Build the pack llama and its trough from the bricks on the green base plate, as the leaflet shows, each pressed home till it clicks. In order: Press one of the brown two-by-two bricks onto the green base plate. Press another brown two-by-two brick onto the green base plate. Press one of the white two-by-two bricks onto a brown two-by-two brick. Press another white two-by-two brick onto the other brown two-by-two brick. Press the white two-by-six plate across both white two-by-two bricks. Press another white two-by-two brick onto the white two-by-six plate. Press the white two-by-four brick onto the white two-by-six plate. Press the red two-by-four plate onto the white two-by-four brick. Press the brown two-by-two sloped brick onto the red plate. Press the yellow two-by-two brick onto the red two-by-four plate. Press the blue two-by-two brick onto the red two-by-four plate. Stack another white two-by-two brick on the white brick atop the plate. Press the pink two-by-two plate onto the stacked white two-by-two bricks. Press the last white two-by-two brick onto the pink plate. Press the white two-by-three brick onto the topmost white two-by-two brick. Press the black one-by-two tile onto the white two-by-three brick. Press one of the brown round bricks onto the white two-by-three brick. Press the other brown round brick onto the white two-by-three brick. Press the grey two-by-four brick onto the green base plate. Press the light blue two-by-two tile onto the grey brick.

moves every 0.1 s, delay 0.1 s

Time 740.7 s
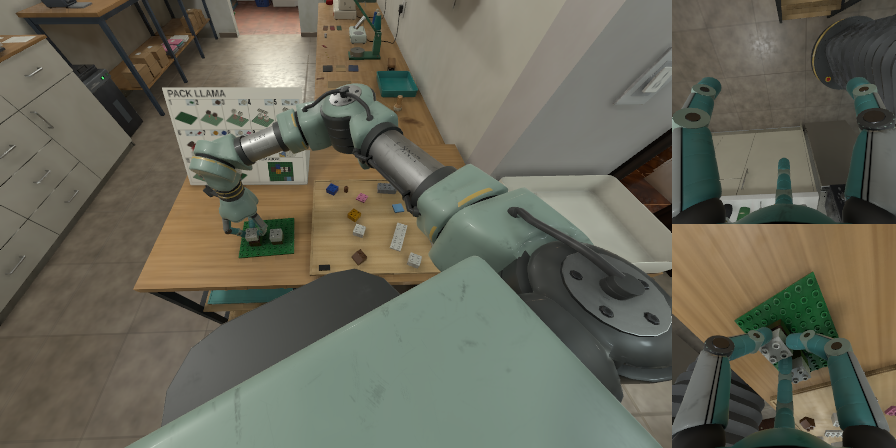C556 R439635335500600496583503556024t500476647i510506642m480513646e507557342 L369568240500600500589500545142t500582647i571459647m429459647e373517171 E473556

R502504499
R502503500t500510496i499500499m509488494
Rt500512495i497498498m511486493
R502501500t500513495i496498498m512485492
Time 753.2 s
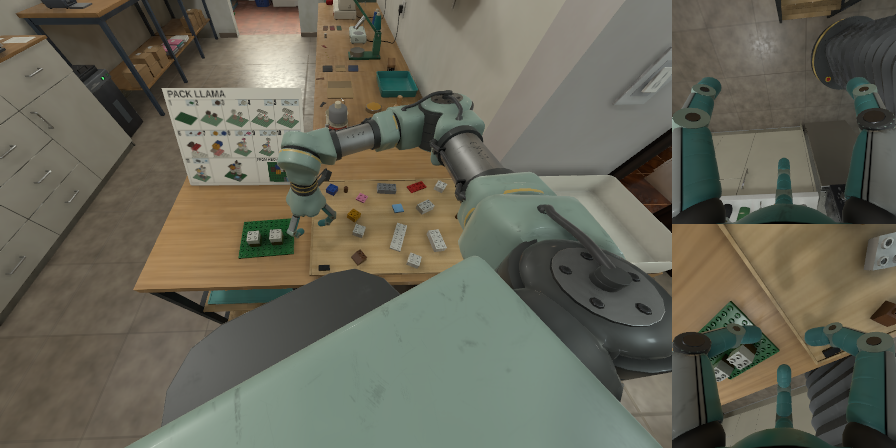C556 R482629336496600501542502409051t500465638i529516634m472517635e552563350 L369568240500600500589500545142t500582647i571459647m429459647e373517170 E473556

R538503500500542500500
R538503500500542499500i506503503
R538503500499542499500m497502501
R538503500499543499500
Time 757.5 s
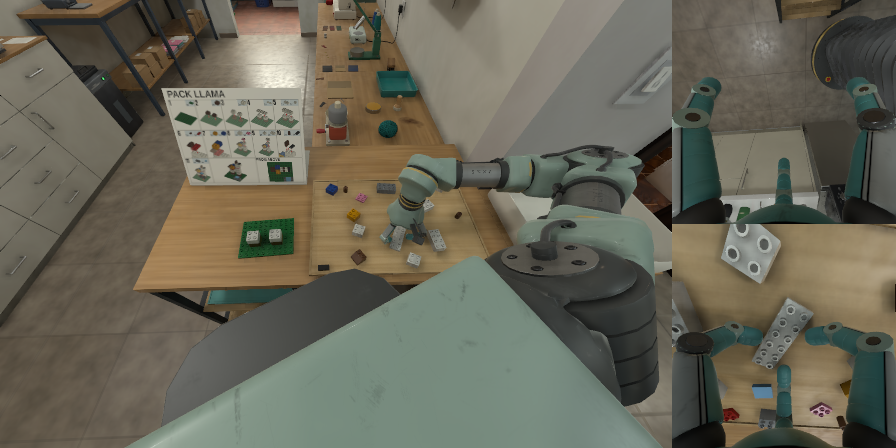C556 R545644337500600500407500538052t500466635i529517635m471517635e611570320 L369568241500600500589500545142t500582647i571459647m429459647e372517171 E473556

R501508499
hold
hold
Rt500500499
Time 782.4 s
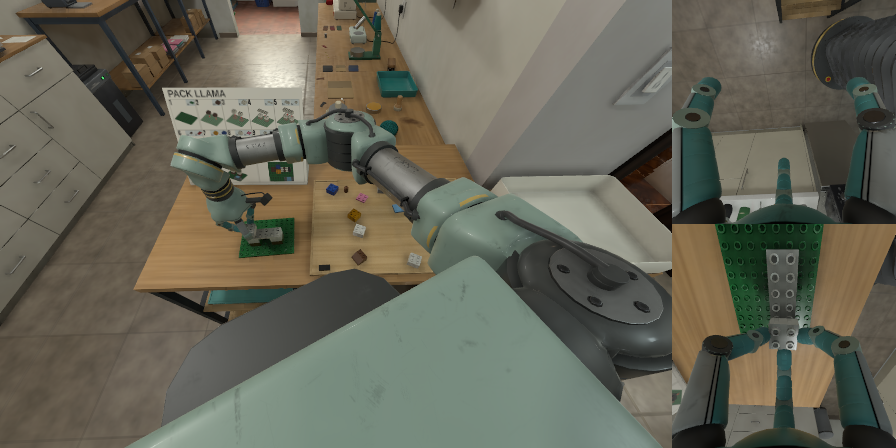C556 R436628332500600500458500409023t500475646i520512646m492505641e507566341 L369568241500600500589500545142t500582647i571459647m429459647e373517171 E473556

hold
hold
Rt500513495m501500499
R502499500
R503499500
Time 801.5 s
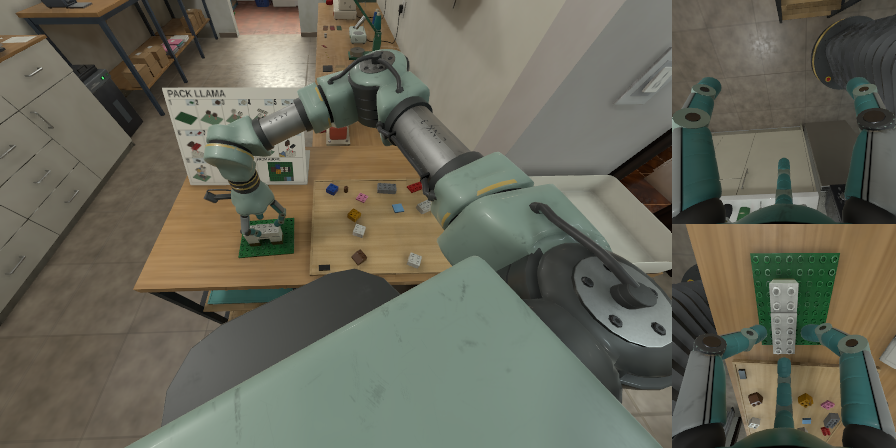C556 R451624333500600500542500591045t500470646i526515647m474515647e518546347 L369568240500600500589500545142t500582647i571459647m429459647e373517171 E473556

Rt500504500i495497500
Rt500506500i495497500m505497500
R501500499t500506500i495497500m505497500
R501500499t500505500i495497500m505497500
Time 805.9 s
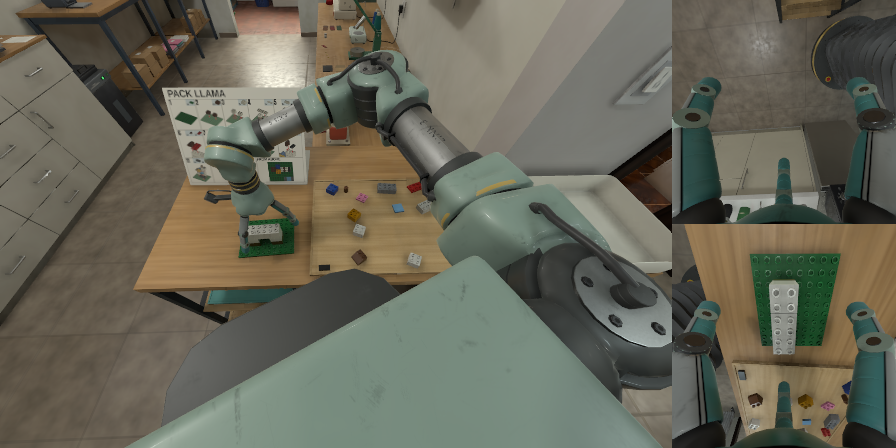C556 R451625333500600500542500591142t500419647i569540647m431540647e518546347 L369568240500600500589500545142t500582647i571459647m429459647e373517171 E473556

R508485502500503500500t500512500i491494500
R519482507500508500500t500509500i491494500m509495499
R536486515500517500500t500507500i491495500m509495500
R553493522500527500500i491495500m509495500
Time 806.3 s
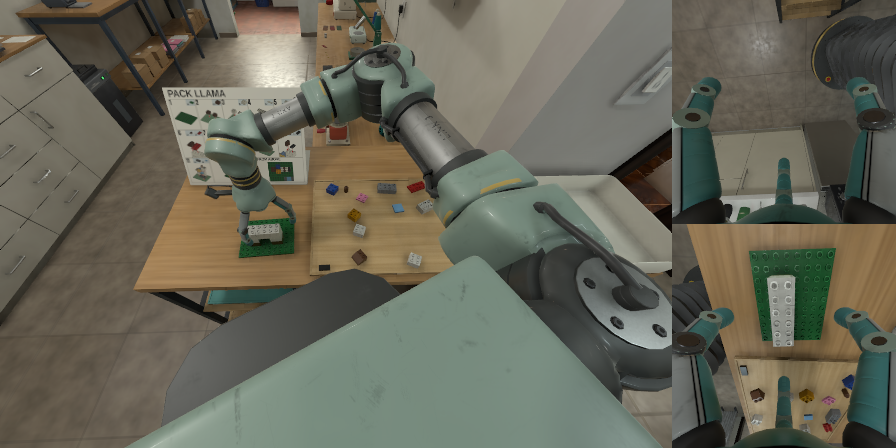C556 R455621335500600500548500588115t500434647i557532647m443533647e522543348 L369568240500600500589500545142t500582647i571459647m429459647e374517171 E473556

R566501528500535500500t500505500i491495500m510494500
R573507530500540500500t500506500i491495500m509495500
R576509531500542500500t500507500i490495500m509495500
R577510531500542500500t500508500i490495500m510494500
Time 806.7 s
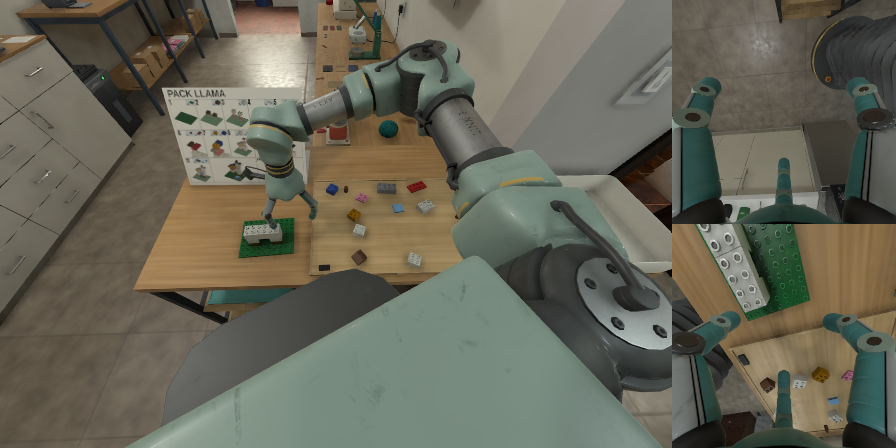C556 R475622344500600500577500564095t500441647i546527647m454527647e543544351 L369567240500600500589500545142t500582647i571459647m429459647e373517170 E473556

R577509532500542499500t500508500i490494498m510494497
R577510532500543499500t500508500i490494493m510494493
R577510532500543499500t500508500i490494489m510494489
R577510531500543500500t500509498i496497494m504498494
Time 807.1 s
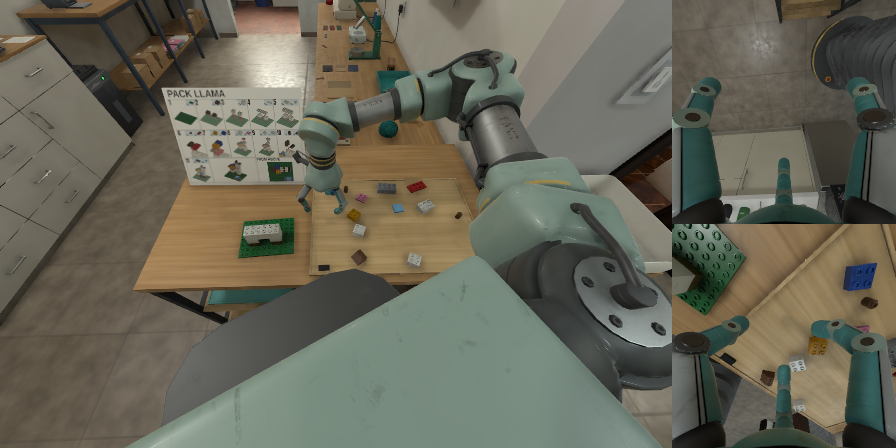C556 R497625353500600500597500525068t500450647i533519641m467519641e565547349 L369568240500600500589500545142t500582647i571459647m429459647e373517170 E473556

R577510531500542500500t500511493i496498494m504498494
R577510531500542500500t500512490
R577510532500542500500t500507494i498499497
R577510532500543500500t500504495
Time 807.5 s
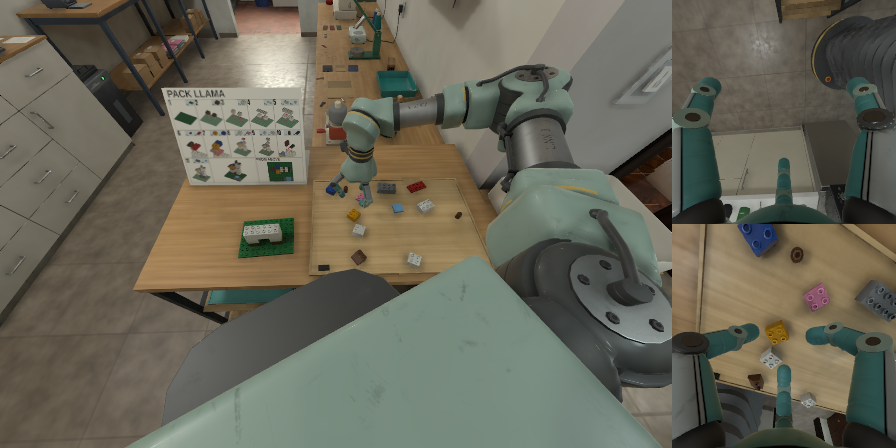C556 R520629363500600500598500481053t500464638i529517635m471517635e584550342 L369567240500600500589500545142t500582647i571459647m429459647e373517170 E473556

R577509532500543500500t500502498i499499500
R577510532500543499500t500502501i496497498m504497498
R577509532500543499500t500498502i501500500m499500500
R577510531500542499500t500501499i501500500m500499500
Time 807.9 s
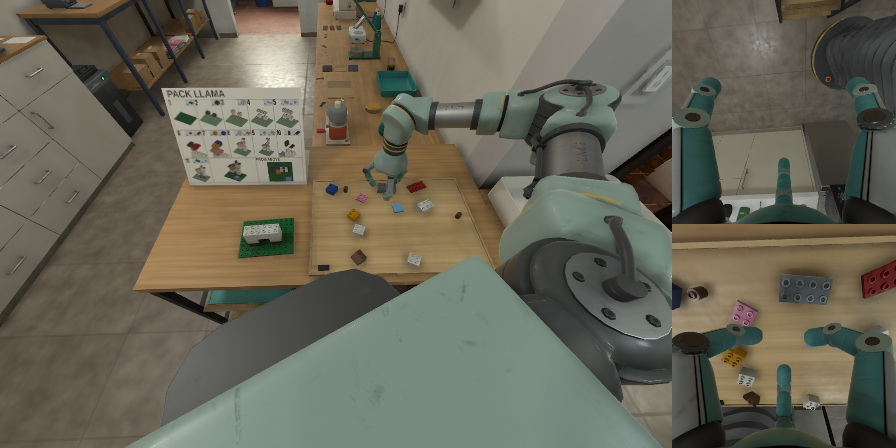C556 R542632373500600499580500440049t500465638i527515634m473516634e598553334 L369567241500600500589500545142t500582647i571459647m429459647e373517171 E473556

R576510531501541500500t500501497i502502501m498501501
R574511530501540500500
R565513526501533500500
R550514520
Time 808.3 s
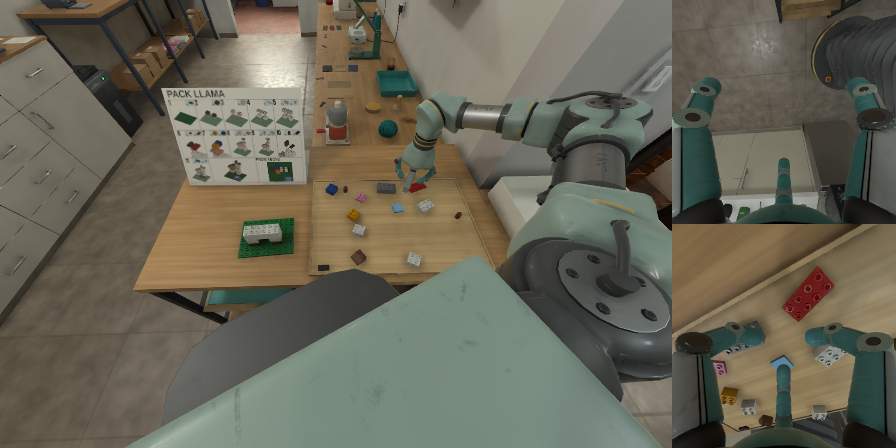C556 R564635382499600499549500413051t500466635i529517635m471516635e605555329 L369567241500600500589500545142t500582647i571459647m429459647e372517171 E473556

R533513513
R517509507500504499500
hold
R502500500
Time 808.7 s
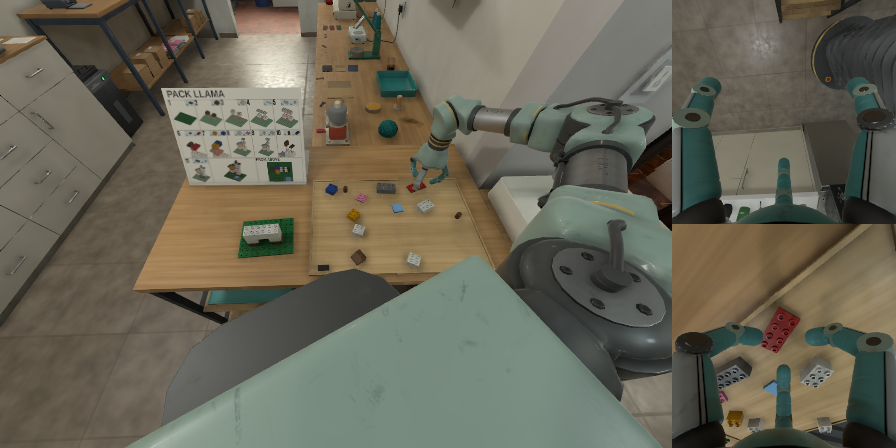C556 R572639386500600500541500409051t500466635i529517635m471516635e605556328 L369567241500600500589500545142t500582647i571459647m429459647e372517170 E473556

hold
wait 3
R499499499
hold
hold
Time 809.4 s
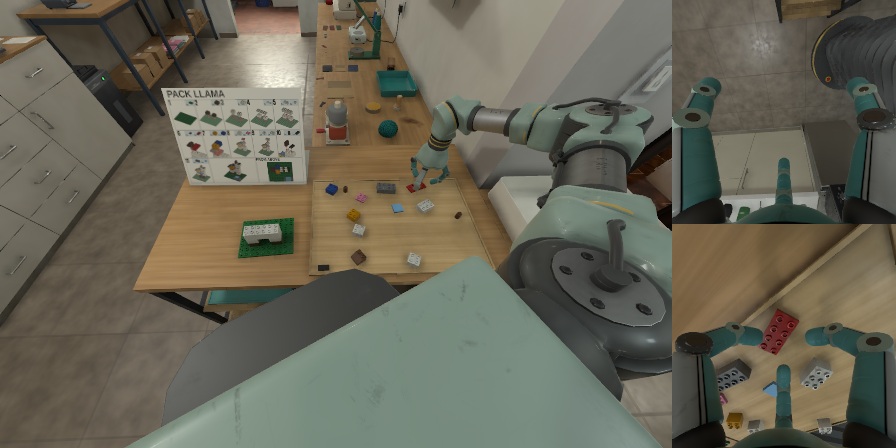C556 R572639386500600500541500409051t500466635i529517635m471516635e605556328 L369567241500600500589500545142t500582647i571459647m429459647e372517171 E473556

hold
hold
R500498498
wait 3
R499505499
R498512499
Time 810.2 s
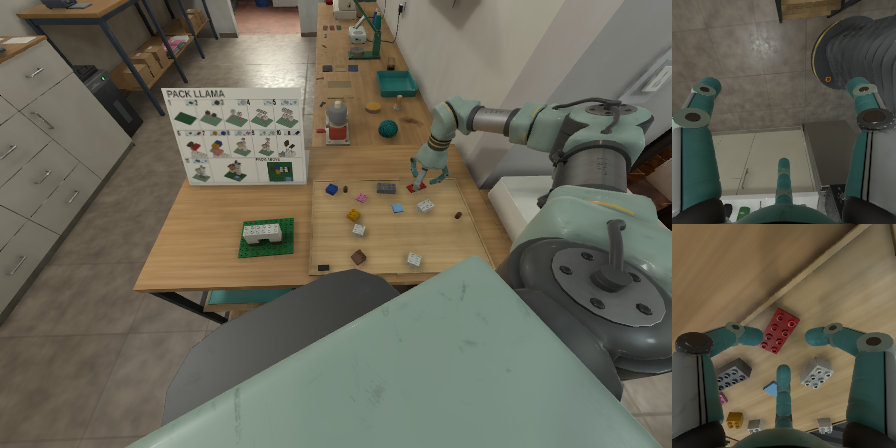C556 R572639386500600500541500409051t500466635i529517635m471516635e605556328 L369567241500600500589500545142t500582647i571459647m429459647e372517171 E473556

R497518499
R498520499
R499518499
R500513498
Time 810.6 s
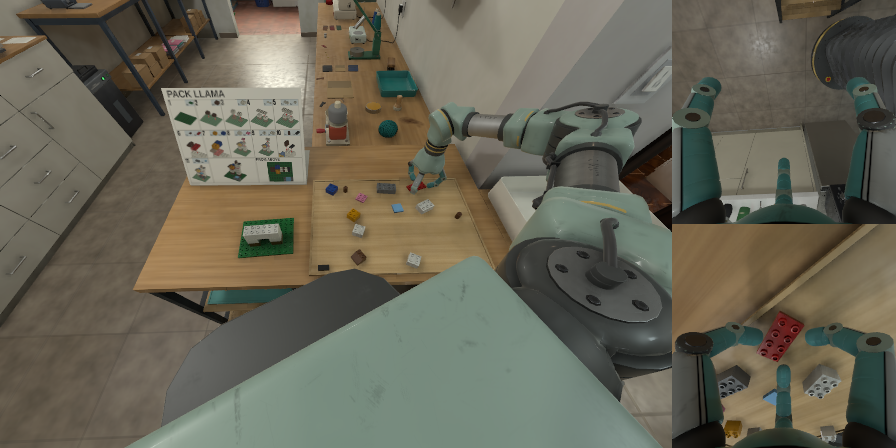C556 R571645386500600499541499409051t500466635i529517635m471516635e603558329 L369567241500600500589500545142t500582647i571459647m429459647e372517170 E473556

R500508498
hold
hold
Rm500501500
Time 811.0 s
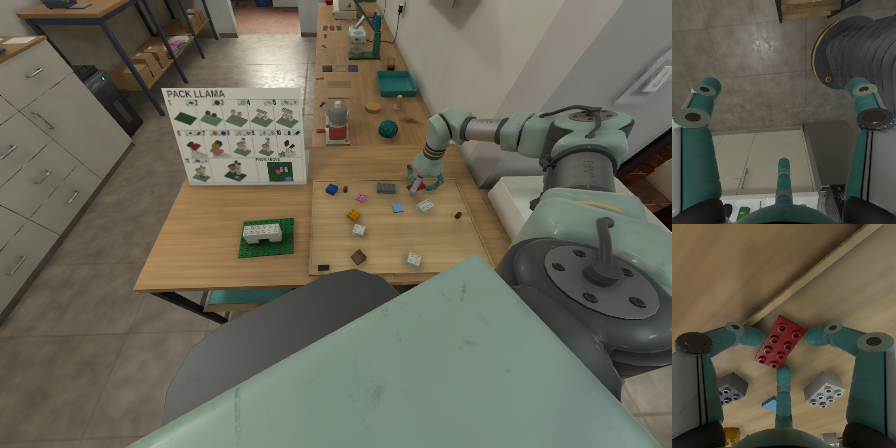C556 R571647386500600500540500409051t500466635i529517635m471516635e603559330 L369567241500600500589500545142t500582647i571459647m429459647e373517171 E473556

R500501499500499500500t500499500
Ri501500500
hold
Rt500504498i497497498m503499498
Rt500505498i495497498m504498498
hold
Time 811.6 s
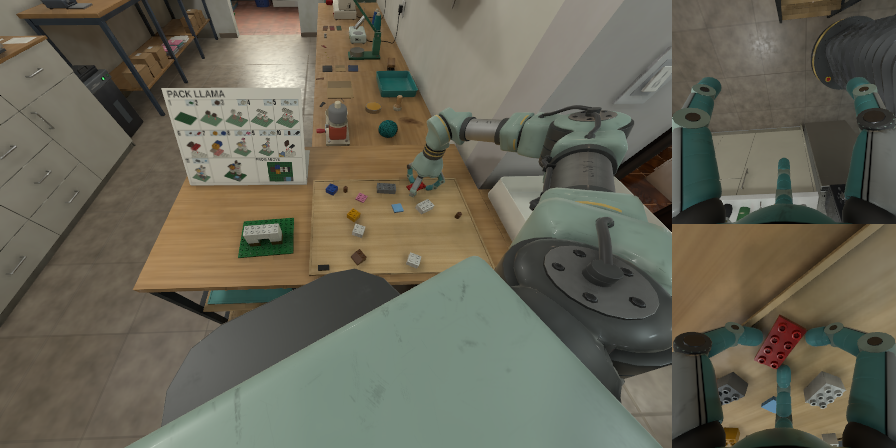C556 R571647386500600500541500409049t500468634i528516634m472516634e603559330 L369567241500600500589500545142t500582647i571459647m429459647e372517171 E473556

Ri496498500m504498500
Rt500500501i496498498m504497498
Rt500506498i489493494m512493494
Rt500513494i482489488m518489488
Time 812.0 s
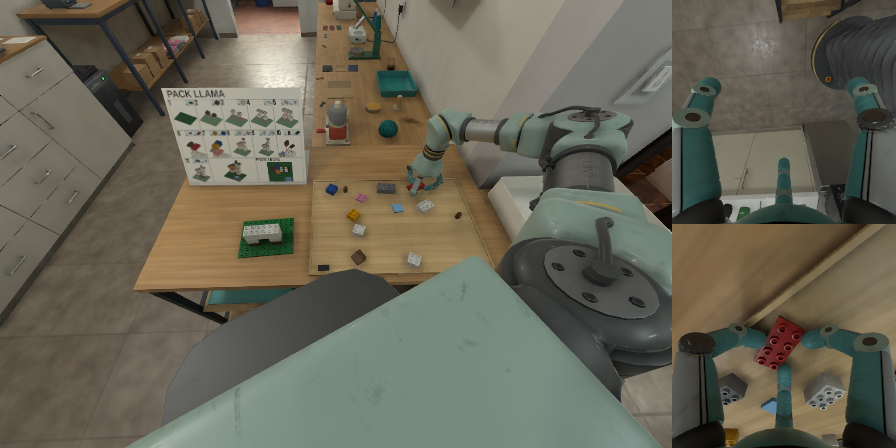C556 R571647386500600500541500409041t500470633i524514632m476514632e603559330 L369567241500600500589500545142t500582647i571459647m429459647e372517171 E473556

Rt500515493i483489488m517490488
R500498499t500516492i488489493m512489493
R501494499t500513494i495492498m505492498
R499488498t500511495i501494502m499495502
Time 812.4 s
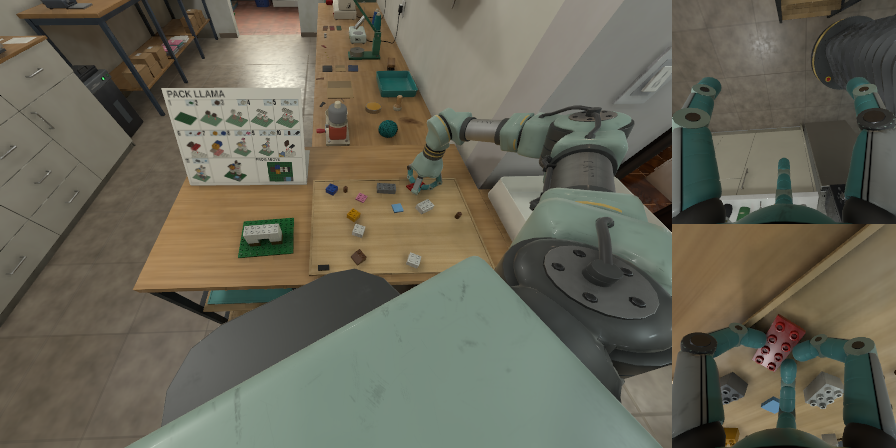C556 R571647386500600500541500409025t500470634i510512626m490512626e603559330 L369567241500600500589500545142t500582647i571459647m429459647e372517171 E473556

R490478495500497500500t500509495i503496502m497496502
R477467489501494501500
R458461480502487501500t500508495i504496501m496496501
R442458473502482501500e496483505
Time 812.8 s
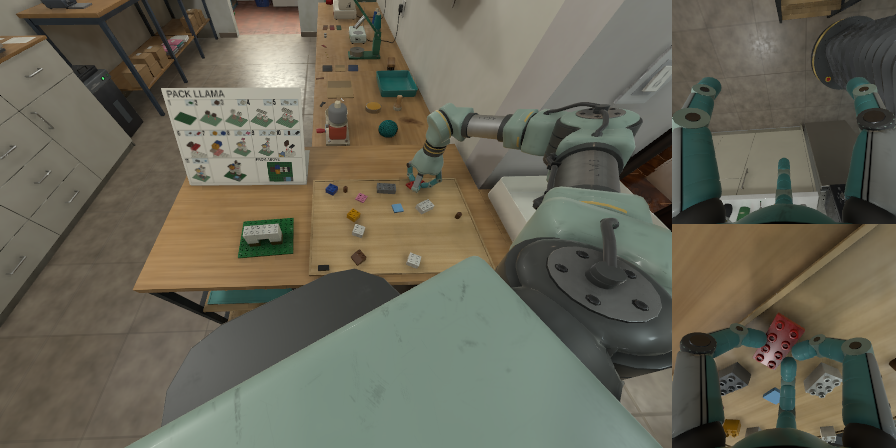C556 R569642385500600500543500410026t500470634i511512628m489512628e604557329 L369567241500600500589500545142t500582647i571459647m429459647e372517170 E473556

R430458468502477501500
R425459466502475502500i501495499
R423460465502475502500t500509495i500495499m500495499
R423461464502475502500i499495498m501495498
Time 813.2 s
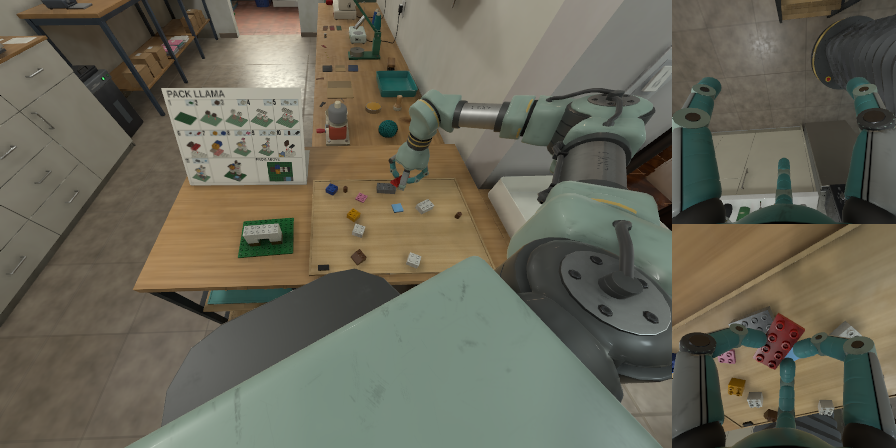C556 R547629376498600503563503423028t500470634i513512629m487512629e601552332 L369567241500600500589500545142t500582647i571459647m429459647e373517171 E473556

R422465463502475503500
R421469462502474503500
R419476462502474503500e448490529
R417482462501474503500e443490529
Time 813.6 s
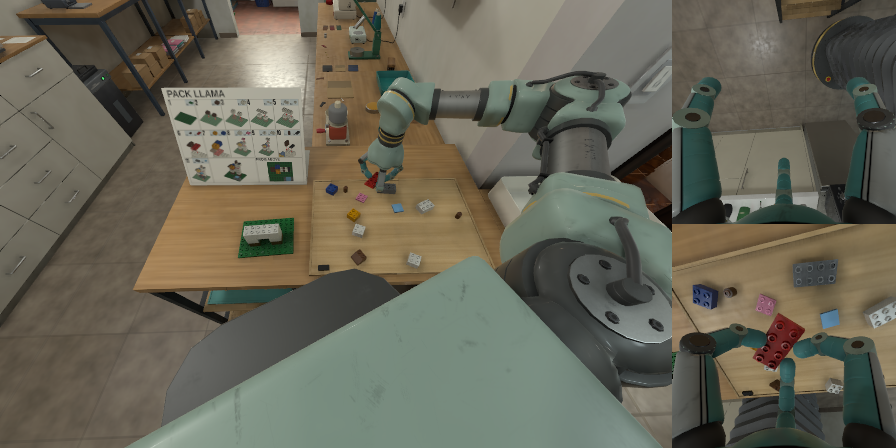C556 R527620366495600504579506439028t500470634i513512629m487512629e594549337 L369567241500600500589500545142t500582647i571459647m429459647e373517171 E473556

R416490461501474503500
R416497461501474503500
R416503461501475503500
R417508462501475504500
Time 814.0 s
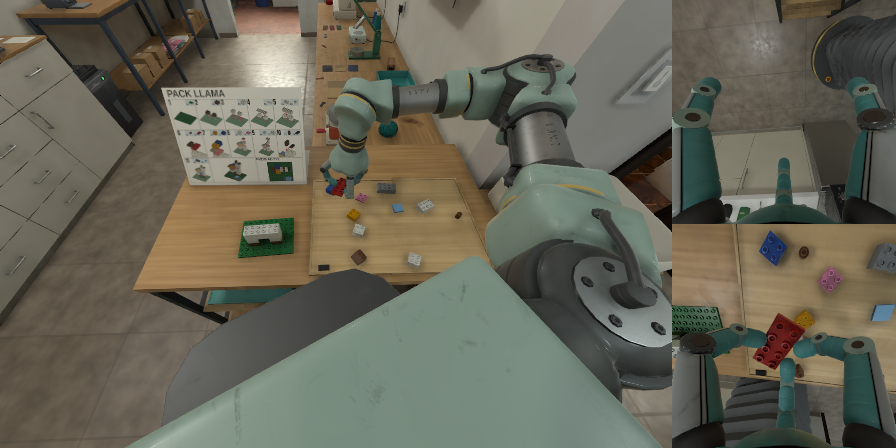C556 R498615354491600504593510466028t500470634i513512629m487512629e570547348 L369567241500600500589500545142t500582647i571459647m429459647e373517171 E473556

R417514462500475504500
R418517462500475504500
R420520462500475504500
R425520465500477504500
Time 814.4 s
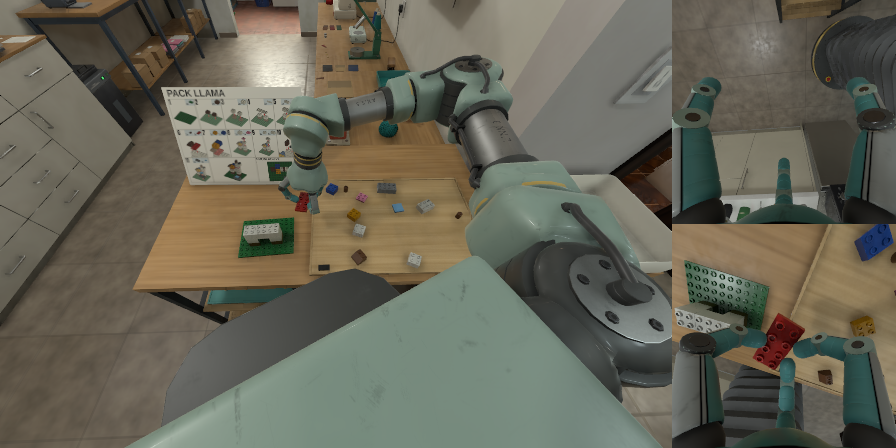C556 R476619344488599502598512488028t500470634i513512629m487512629e553549351 L369567240500600500589500545142t500582647i571459647m429459647e373517170 E473556

R440521471500483503500
R457519479
R476514487
hold
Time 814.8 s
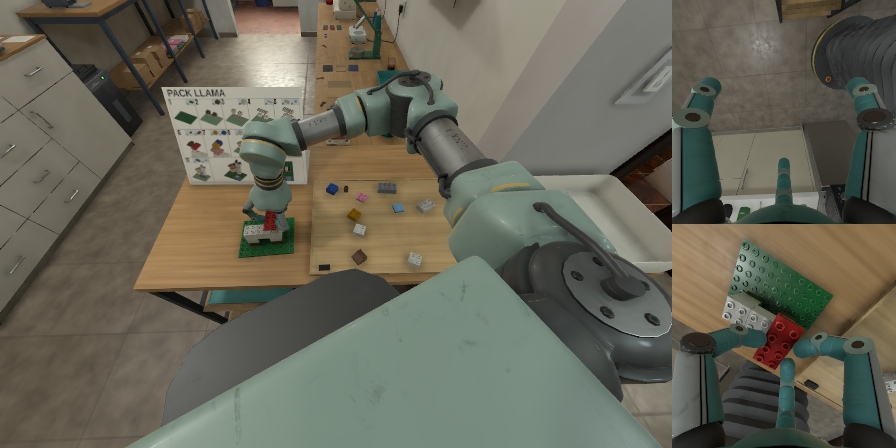C556 R455626334485599499599515508028t500470634i513512629m487512629e531555350 L369567240500600500589500545142t500582647i571459647m429459647e374517171 E473556

hold
hold
hold
hold
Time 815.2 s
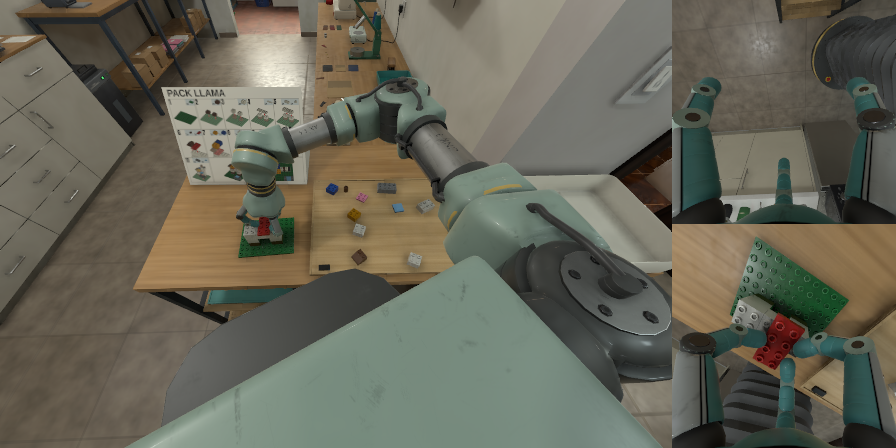C556 R453627333485599499598515509028t500470634i513512629m487512629e530556349 L369567240500600500589500545142t500582647i571459647m429459647e373517170 E473556

hold
hold
R502499500
hold
R503499501
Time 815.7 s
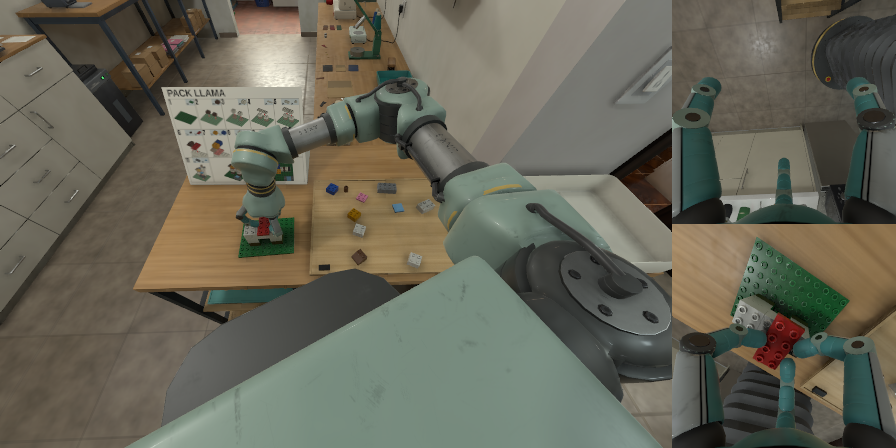C556 R453627333485599499598516509028t500470634i513512629m487512629e530556349 L369567240500600500589500545142t500582647i571459647m429459647e373517171 E473556

R502499500
R502499500
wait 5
R502503499
R503506499501499499500
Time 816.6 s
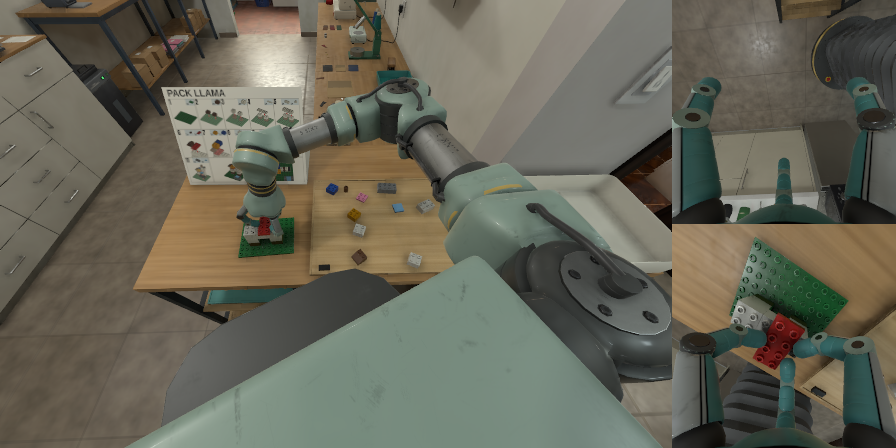C556 R453628334485599499598516509028t500470634i513512629m487512629e530556349 L369567240500600500589500545142t500582647i571459647m429459647e373517170 E473556

R503507499
R502506499
hold
R501502499
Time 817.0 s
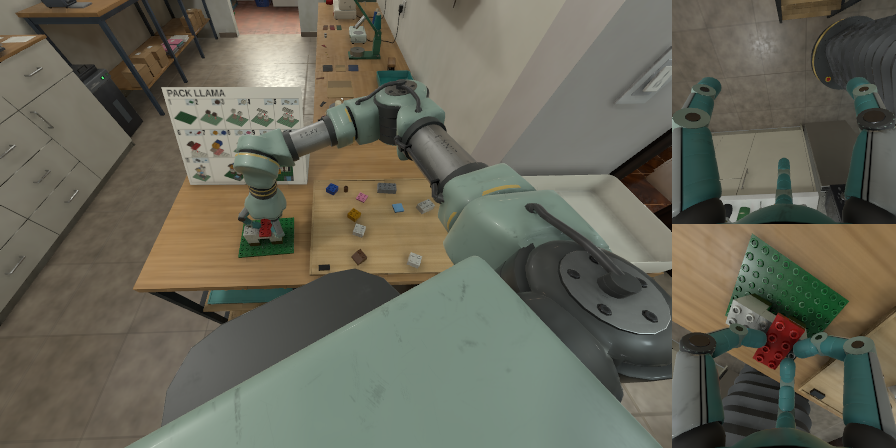C556 R454630334486599499598514510028t500470634i513512629m487512629e530557349 L369567240500600500589500545142t500582647i571459647m429459647e373517170 E473556

R502501499
R502502500
R502504500
R502505500t500510495i498494498
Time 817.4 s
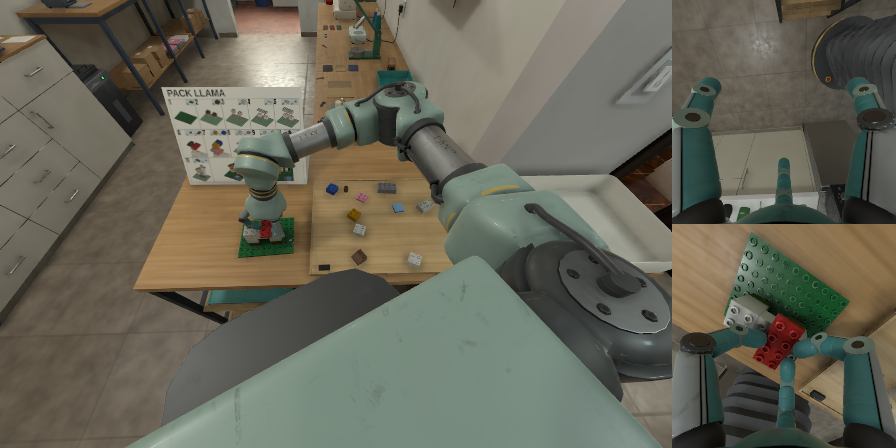C556 R453630334485599499598515510028t500470634i513512629m487512629e530558349 L369567240500600500589500545142t500582647i571459647m429459647e373517171 E473556

Rm501494498
hold
hold
hold
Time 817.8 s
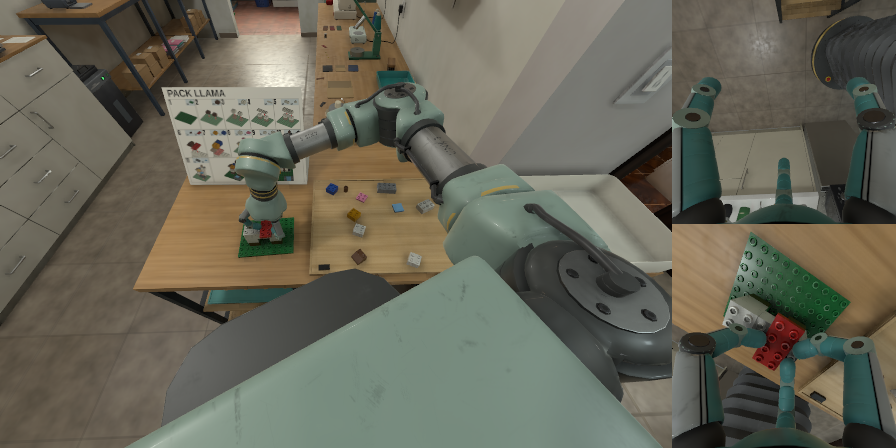C556 R453631334485599499598515510027t500470634i512512628m487512628e530558349 L369567241500600500589500545142t500582647i571459647m429459647e373517171 E473556

R502502499
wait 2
R502501500t500510496i499496499m502496500
Rt500507497i502498502m498498502
R502500500t500501499i510503505m490503505
R501498499500500499500t500496501i516506507m484506507
R501491499500500495500i517507507m483507507
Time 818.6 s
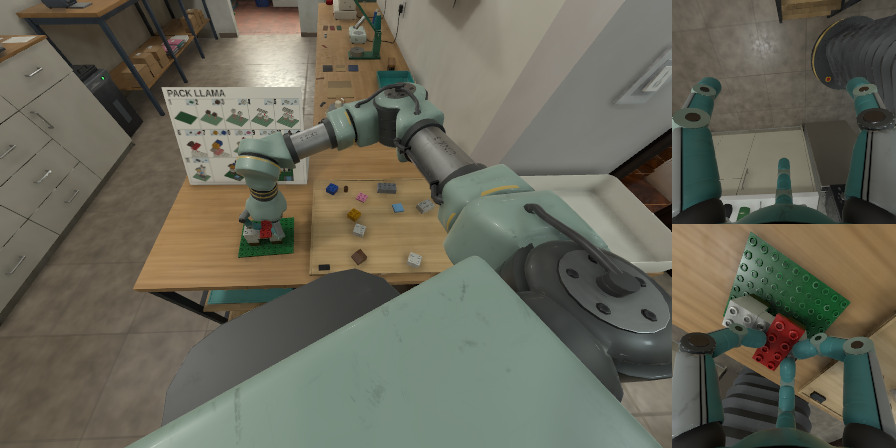C556 R453631334485599499598515510030t500470634i514513629m485512629e530558349 L369567241500600500589500545142t500582647i571459647m429459647e373517171 E473556

R499486499500500491500t500495502i517506506m483506506
R495484500501500488500t500498501i509502502m491502503
R491484501501500488500i502499500m498499500
R492490500
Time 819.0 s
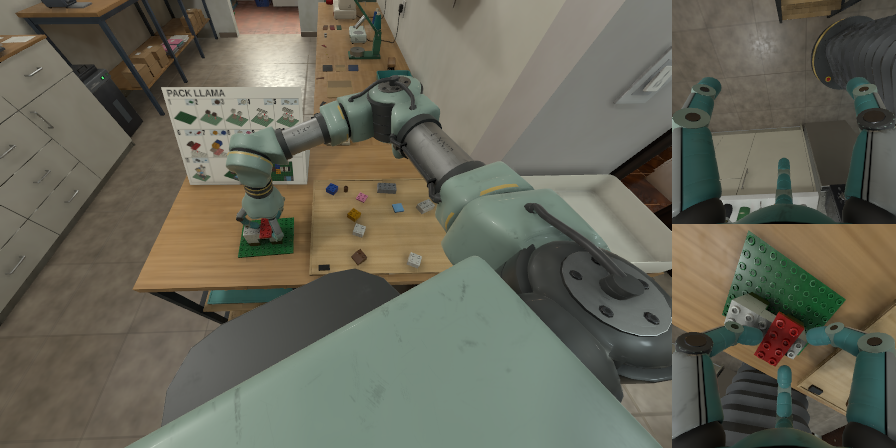C556 R453628334492600499599508510055t500465635i531518636m469518636e525554348 L369567240500600500589500545142t500582647i571459647m429459647e373517170 E473556

Rm502499499
R499496500500500498500
Ri499500500m501500500
hold
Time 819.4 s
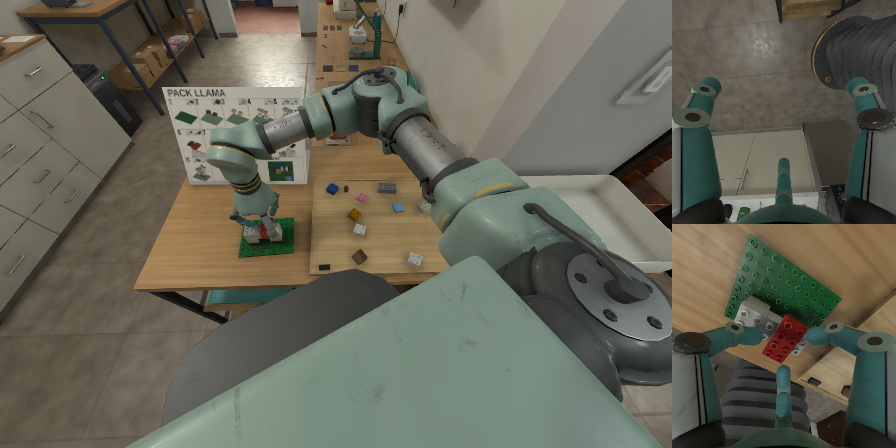C556 R451626334500600500600500510053t500466635i530517635m470517635e519551347 L369567241500600500589500545142t500582647i571459647m429459647e374517171 E473556

hold
R501499499
hold
hold
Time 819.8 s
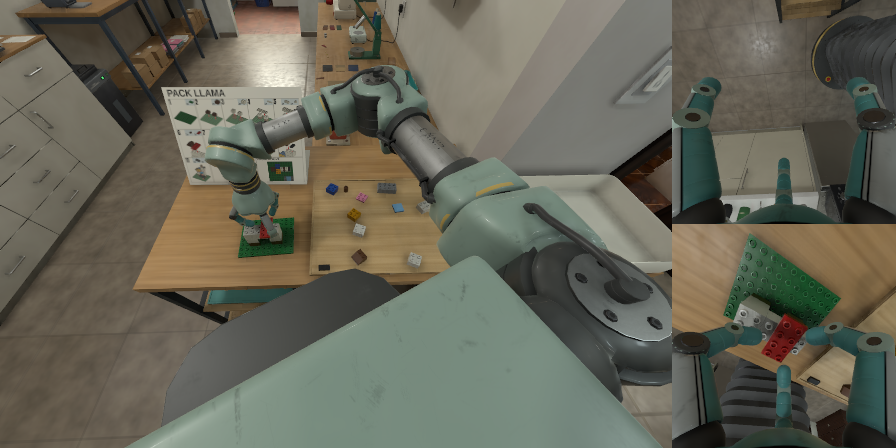C556 R451626334500600500600500510053t500466635i530517635m470517635e519551347 L369567240500600500589500545142t500582647i571459647m429459647e373517170 E473556

hold
R502500499t500504497i496498497m504498497
R501500499t500505497i496497497
Ri496497498m504498498
R501500499i497498500m504498500
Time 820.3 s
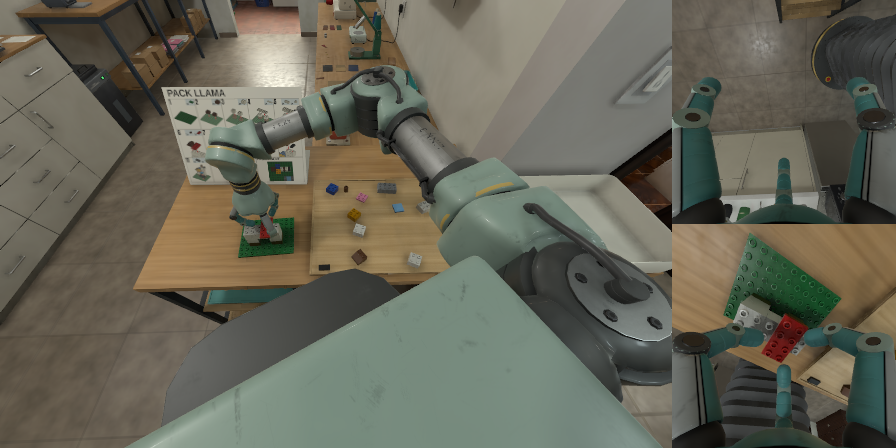C556 R451626334500600500600500510047t500469633i527516633m473516633e519551347 L369567240500600500589500545142t500582647i571459647m429459647e373517170 E473556

R501500499t500501500i495498500m504498500
Rt500501500i495498500m504497500
R501500500t500497502i495497500m504497500
R501500500t500497501i496497500m504497500
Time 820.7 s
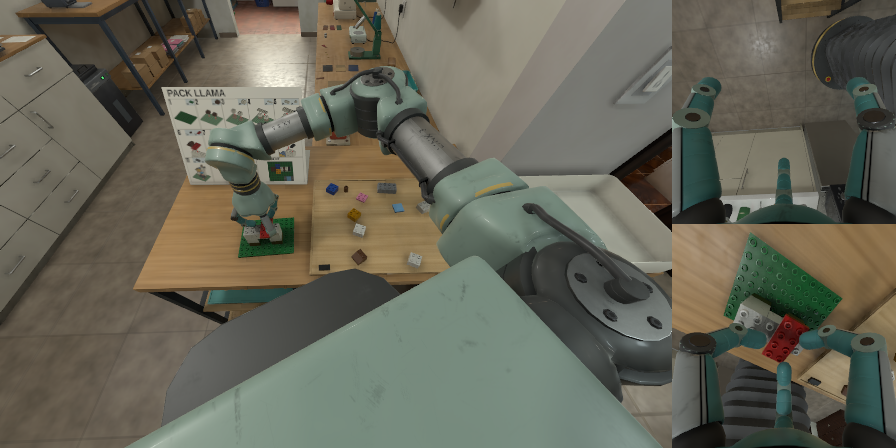C556 R451626334500600500600500510038t500471632i522513633m478513633e519551347 L369567240500600500589500545142t500582647i571459647m429459647e373517171 E473556

Rt500497501i496497500m504498500
R501500499i495497500m505498500
Ri495497500m504498500
R502500499i495497500m504498500
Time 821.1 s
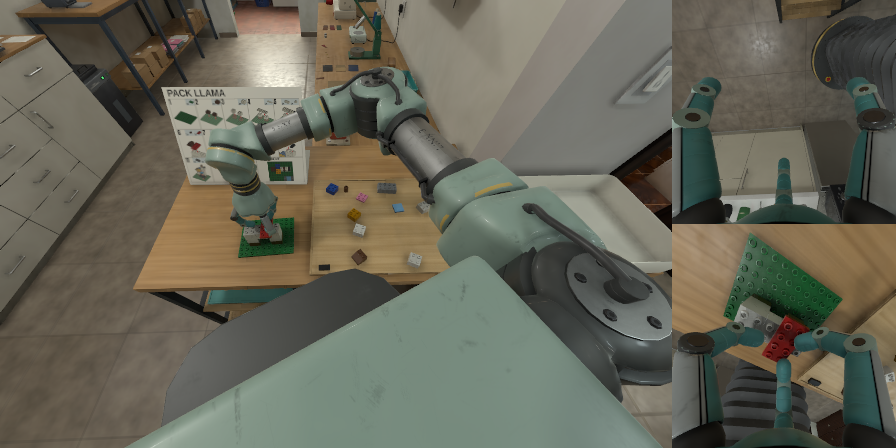C556 R451627334500600500600500510032t500468634i517510633m482510633e519552347 L369567240500600500589500545142t500582647i571459647m429459647e373517171 E473556

R502500500i495497500m504497500
R502500500i495497500m504497500
Ri495497500m504497500
R501500499i495497500m505498500
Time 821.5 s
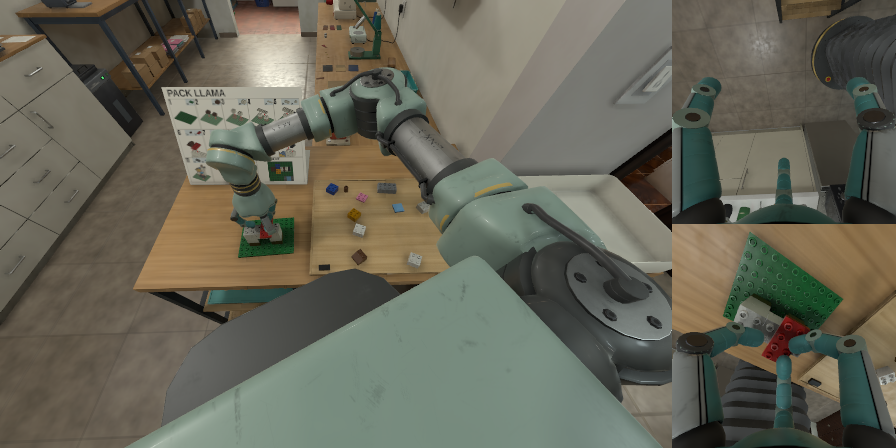C556 R451627334500600500600500510025t500468634i512507633m486508633e519552347 L369567240500600500589500545142t500582647i571459647m429459647e373517171 E473556

R501500499i495497500m505498500
R501501499i495497499m505498500
R501505500i496498499m505497500
R502510500m505497499
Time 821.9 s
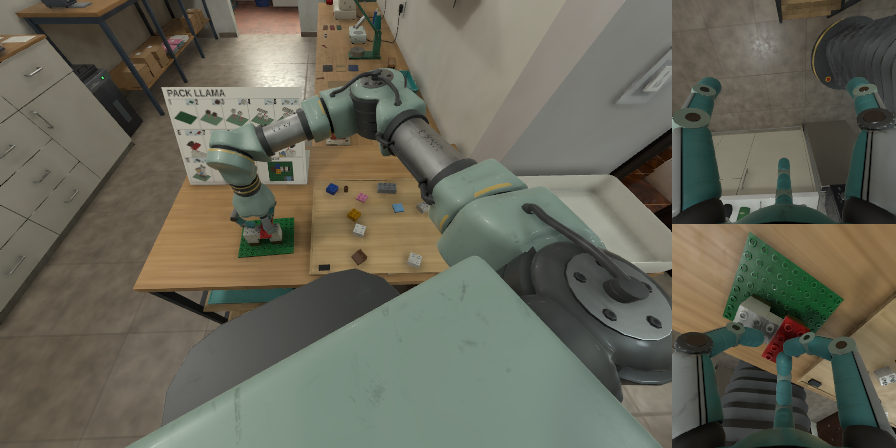C556 R451627334500600500600500510017t500468634i507504633m491505633e519552347 L369567240500600500589500545142t500582647i571459647m429459647e373517171 E473556

R502513500t500501500i498499499m502499499
R502515499t500504498i494498496m504498496
Rt500507497i491496493m508496493
Rt500508496i489495492m511495492
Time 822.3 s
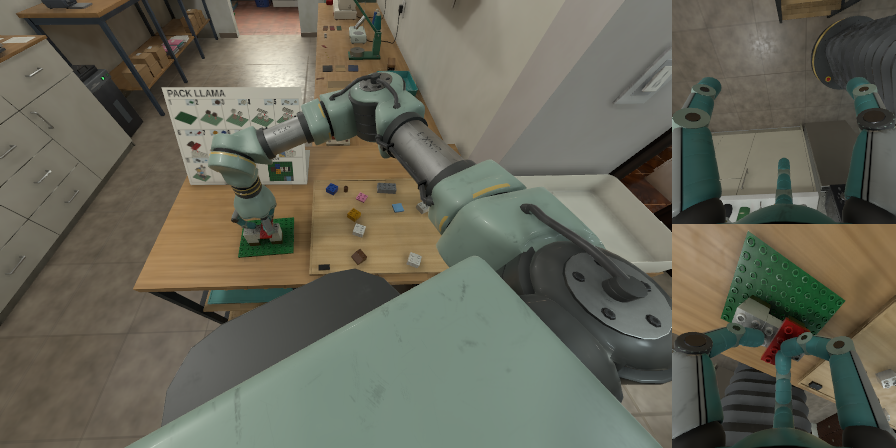C556 R451629334500600500600500510014t500469633i506501632m493503632e518553347 L369567241500600500589500545142t500582647i571459647m429459647e373517171 E473556

R501505499t500506498i490497495m510496495
R501498499t500503499i491498496m509497496
R501492499
R501487499i492499495m508498496
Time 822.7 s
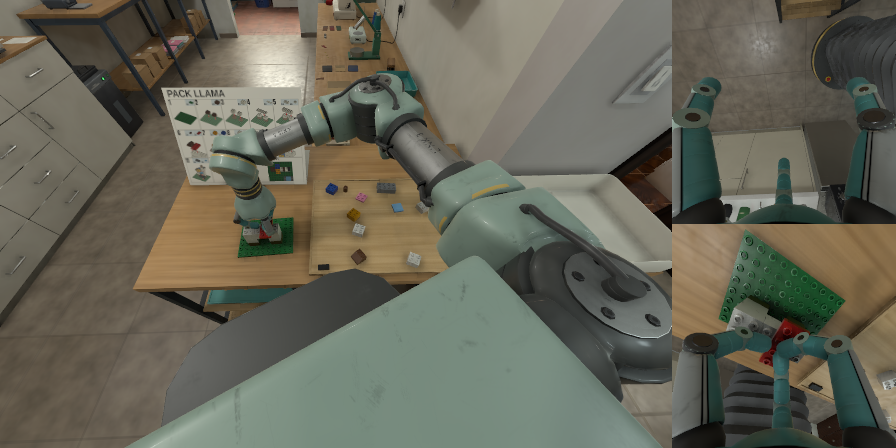C556 R451630334500600500600500510007t500477630i505498629m494500629e518554347 L369567241500600500589500545142t500582647i571459647m429459647e373517171 E473556

R501487499t500493503i501504503m500503503
Rt500494503m500502503
hold
hold
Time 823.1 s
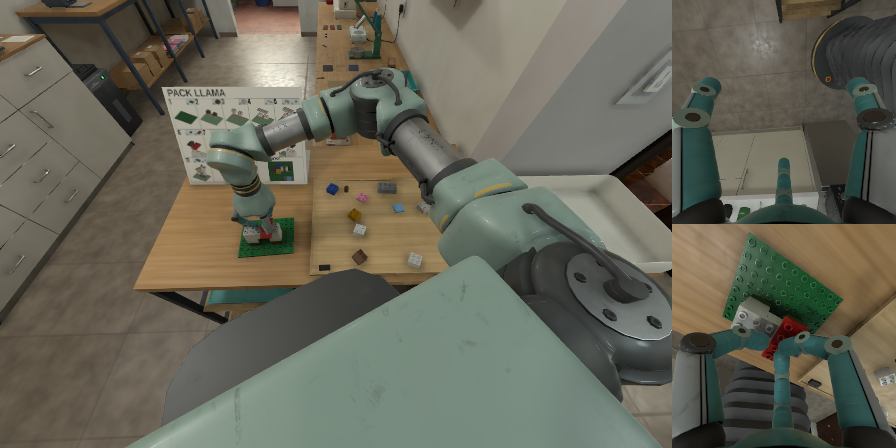C556 R451627334500600500600500510012t500471632i506500633m493502633e519551347 L369567240500600500589500545142t500582647i571459647m429459647e374517170 E473556

hold
hold
R501489499t500497501i498500498m502500498
R501480499t500501500i494498495m506498495
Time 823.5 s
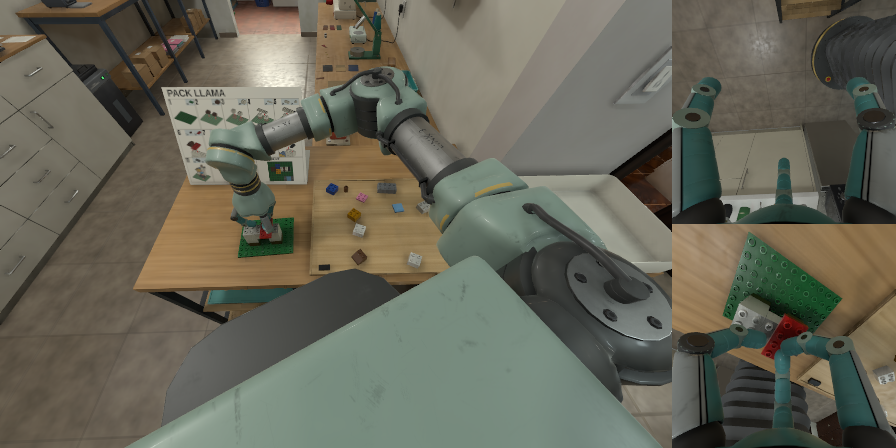C556 R451626334500600500600500510013t500470633i506501633m493502633e519551347 L369567240500600500589500545142t500582647i571459647m429459647e373517170 E473556

R501474499i499501500m502500500
R502475499t500502499m502500500
R502481499
hold
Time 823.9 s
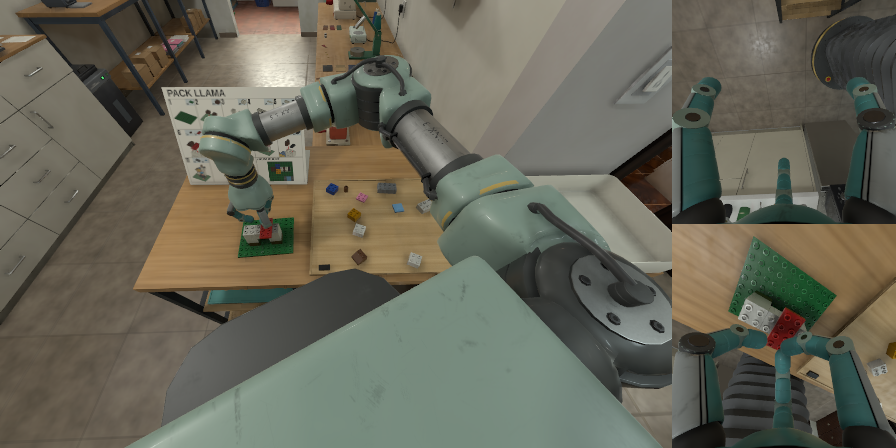C556 R451620334500600500600500510012t500471633i507501633m493503633e519547347 L369567240500600500589500545142t500582647i571459647m429459647e373517171 E473556

hold
hold
Rt500498501i496499497m504498497
R501499500t500501499i492497493m508496493
Rt500505498i489495490m511494490
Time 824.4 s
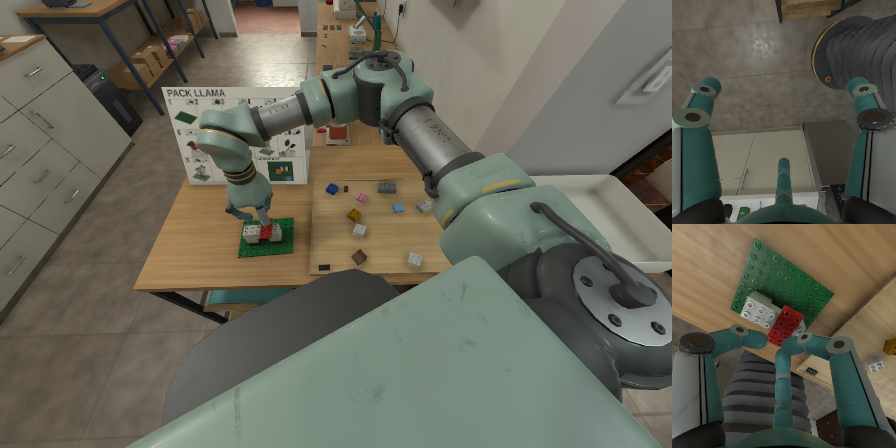C556 R451618334500600500600500510013t500471633i506501633m493502633e519546347 L369567240500600500589500545142t500582647i571459647m429459647e373517170 E473556

Rt500502501i493498496m507497496
Rt500491509i511508512m491507510
Rt500469517i540525521m464523521
Rt500455514i555533518m441536516
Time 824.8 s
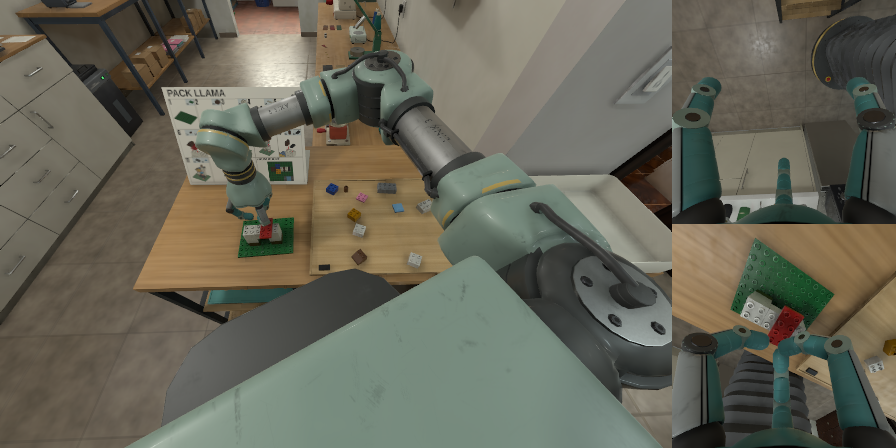C556 R451618334500600500600500510011t500472634i506499633m494501633e519546347 L369567240500600500589500545142t500582647i571459647m429459647e373517171 E473556

Rt500458506i555534505
Rt500473499i533521497m466521497
Rt500487498i518512495m482511495
hold
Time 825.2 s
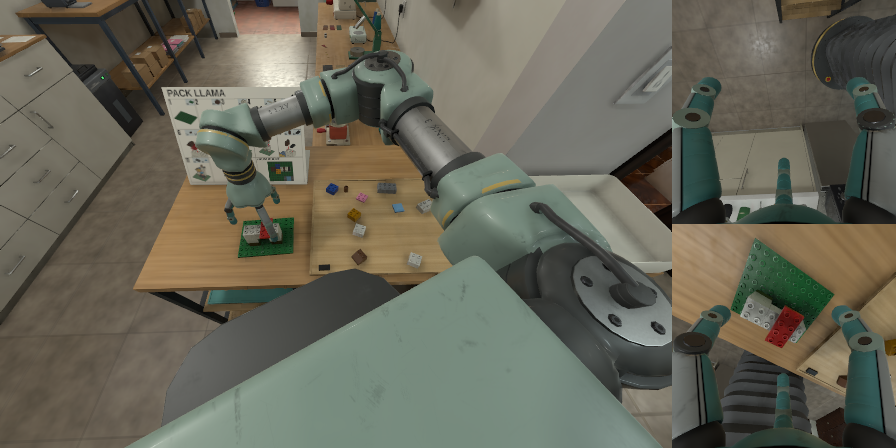C556 R451618334500600500600500510132t500424648i564536650m438535650e519546347 L369567240500600500589500545142t500582647i571459647m429459647e373517171 E473556

Rt500496499i504503498
Rm499501499
Ri500501499 B500503500
Rt500501500 B500511500
